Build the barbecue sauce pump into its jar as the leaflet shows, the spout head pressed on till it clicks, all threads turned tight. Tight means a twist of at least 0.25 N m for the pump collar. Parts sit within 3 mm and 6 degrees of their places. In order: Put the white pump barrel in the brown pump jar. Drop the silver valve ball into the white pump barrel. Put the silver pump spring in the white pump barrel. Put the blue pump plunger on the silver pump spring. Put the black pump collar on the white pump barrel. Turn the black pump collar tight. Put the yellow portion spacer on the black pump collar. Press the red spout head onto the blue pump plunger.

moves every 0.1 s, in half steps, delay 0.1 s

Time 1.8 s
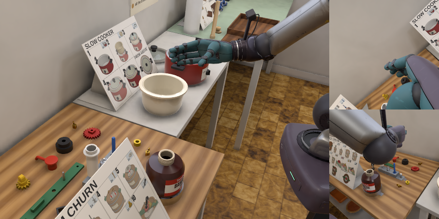C535 R521600456424515436437511577096t515488623i521606624m504606625r487607622l472604602e612526420

hold
Rm500498500
Ri498500500m500481499r500489501l500498501
Ri496500500m500456485r500458494l502476507
Ri495500500m502446462r502437467l506446496
Rm502461457r503451448l507440468
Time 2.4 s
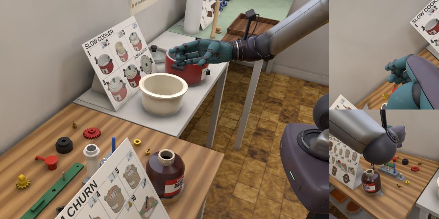C535 R521600456424515436437511577085t515488623i518605624m504571616r487575619l473588608e612526420

Ri498500500m502484470r502479458l505463455
Rl501490466
Rm500499494
Rt500501500i500499500m500500496r500501495l500501494
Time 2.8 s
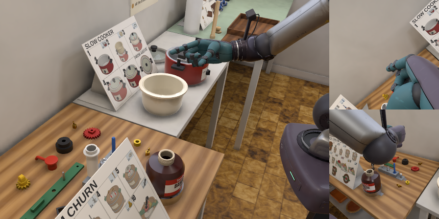C535 R521600456424515436437511577072t515488623i515605624m506544577r490540570l478538563e612526420

R486510492506500495500t500512501i500489501m500500497
R460524480517500488500t500515501i500487501
R435538467526500479500t500514501i500485501r500500499
R419548457532500474500t500513500i500486500
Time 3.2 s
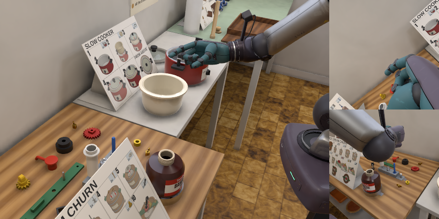C535 R518602454425521437438510577053t515501624i515593625m506544574r490540566l478539560e612527420

R415552454534500471500t500513500i500487500
R413554453536500469500t500508500i500494500
R410554453536500469500t501522497i501480497m500500497r500500498l501501498
R410556453534502468500t500499500i500499500m500499500r500499500l501500500
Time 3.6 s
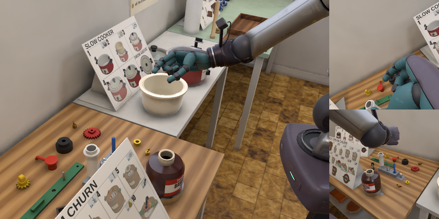C535 R504612447431544443439505579032t515514624i515579625m506544574r490540566l478539560e608527421

R409558452534502468500t501514498i501486498m500500499r500500499l500500499
R410558450532502467500t499493501i499508501m500500502r500500501l500500501
R411560451531502466500
R413562450529500464500m500500501
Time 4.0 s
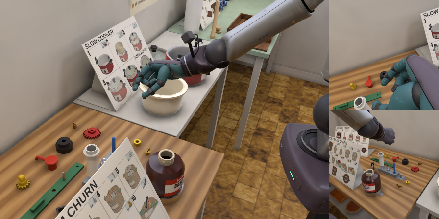C535 R489622441440566454440501580021t515522624i516572625m506543574r490540566l479539559e599528423

R411562449529500464500
R411562449529500464500
R411564449529502464500e396552422
R411568451529502464500e397558448
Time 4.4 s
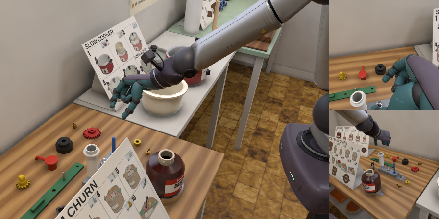C535 R474634433456583465440502580030t515516624i515578625m506543574r490540566l479539560e582533414

R423568463527504470500e406560472
R439566472521504478500e418556483
R463552482514502485500e441542489
R482530491e466526492
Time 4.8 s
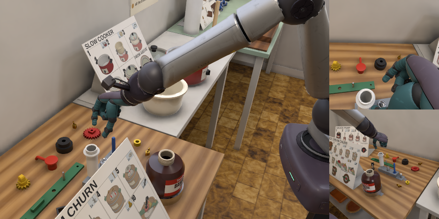C535 R463646427471593478441501581030t515516624i515578625m506543574r490540566l479539560e567543408

Re485512496
hold
hold
hold
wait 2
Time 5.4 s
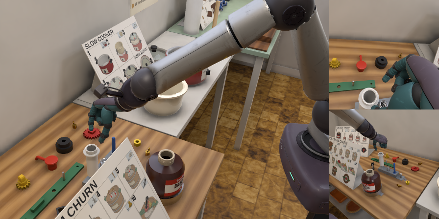C535 R461648426473594480441500581030t515516624i515578625m506543574r490540566l479539560e563546407

R503498502
hold
R503496502
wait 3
R497516500
R494532498
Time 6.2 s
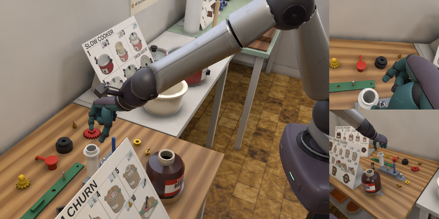C535 R461648426473594480441500581030t515516624i515578625m506543574r490540566l479539560e563545407

R491546496
R488548493
R489548492
R489544492
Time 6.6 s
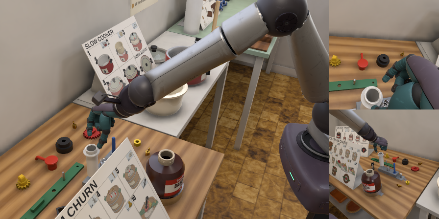C535 R459654426473594480441501581030t515516624i515578625m506543574r490540566l479539560e559549405

R494530495
hold
R500504500
hold
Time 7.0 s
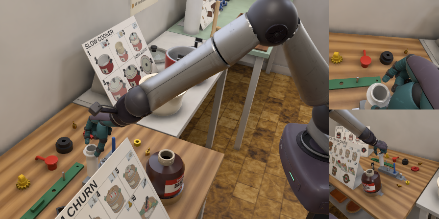C535 R458660424473594480441500581030t515516624i515578625m506543574r490540566l479539560e555553403

hold
Rt500506500i500495500
hold
Rt500506500i500495500
Rt500505500i500496500
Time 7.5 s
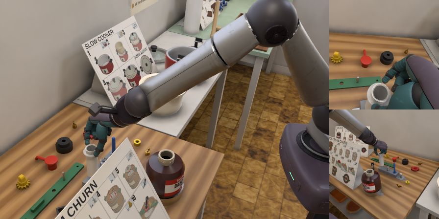C535 R458660424473594480441500581024t515520625i515574625m506543574r490540566l479539560e555553403

Rt500504500i500496500
Rt500504500i500496500
Rt500500499i500498500
Rt500505499i500495499m500500499r500500499
